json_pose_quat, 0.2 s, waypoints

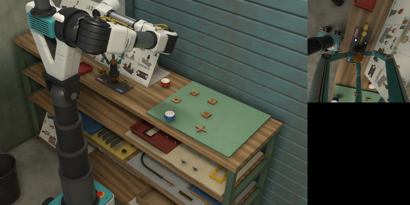R 426 137 986, 0 0 -100, 96 -27 0, 40, tips 0 -26 199, 23 13 199, -23 13 199. Base. Camera -761 -1120 1971, 62 52 -59, 64 -77 1
{"arm": {"position": [0.426, 0.137, 0.986], "rotation": [0.001, 0.795, 0.606, 0.000], "gripper": 0.040, "thumb": [0.000, -0.026, 0.199], "index": [0.023, 0.013, 0.199], "middle": [-0.023, 0.013, 0.199]}, "base": [0.000, 0.000, 0.000]}

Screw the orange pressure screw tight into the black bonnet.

{"arm": {"position": [0.426, 0.136, 0.986], "rotation": [0.001, 0.562, 0.827, 0.001], "gripper": 0.041}}
